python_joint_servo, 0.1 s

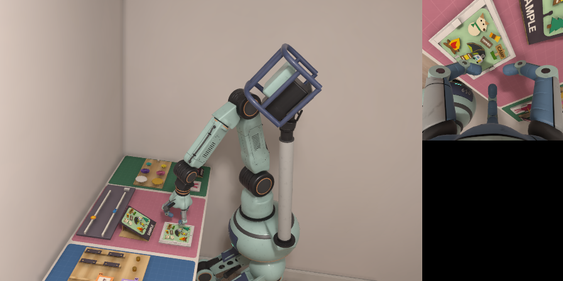R joints -17 1 132 -19 37 108, 306 59 61, 4 -13 -99, 23 -96 14, 41, tips 0 -29 133, 24 14 133, -24 14 133. Torso joints 164. Base. Camera 495 1226 1004, -22 -88 -43, -98 19 11
arm.servo_j([-0.290, 0.024, 2.311, -0.324, 0.648, 1.881])
arm.gripper.move(0.041)
arm.move_thumb(0.000, -0.029, 0.133)
arm.move_index(0.024, 0.014, 0.133)
arm.move_middle(-0.024, 0.014, 0.133)
torso.move(0.164)
base.move(0.000, 0.000, 0.000)

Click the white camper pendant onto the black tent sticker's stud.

arm.servo_j([-0.297, -0.105, 2.353, -0.288, 0.652, 1.845])
arm.gripper.move(0.063)
arm.move_thumb(0.000, -0.041, 0.144)
arm.move_index(0.034, 0.020, 0.144)
arm.move_middle(-0.035, 0.020, 0.144)
